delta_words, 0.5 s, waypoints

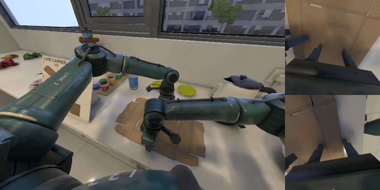R 40 423 206, 2 100 6, -41 6 -91, 65. L 103 394 341, -7 99 -16, 40 17 90, 64. Base. Head 20 38. Camera 437, 0 62 78, 100 0 0

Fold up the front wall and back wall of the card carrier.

R down 2 near 1 tipaway 0 close 1 L right 7 up 12 away 16 close 1 B500500500
